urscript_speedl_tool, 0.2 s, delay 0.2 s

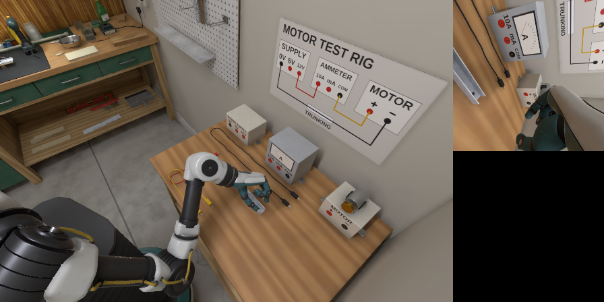R 87 624 319, 40 76 -51, 80 -3 60, 16, tips 15 25 124, 15 68 125, 6 43 75, -10 40 66, -21 39 59. Base. Camera 767, -2 76 65, 100 3 0

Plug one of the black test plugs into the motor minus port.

speedl(in_tool([0.001, -0.006, 0.011, 0.00, 0.00, 0.00]), a=5)
rq_move(214)
set_thumb([0.000, 0.000, 0.000])
set_index([0.000, 0.000, 0.000])
set_middle([0.000, 0.000, 0.000])
set_ring([0.000, 0.000, 0.000])
set_little([0.000, 0.000, 0.000])
set_base([0.000, 0.000, 0.00])
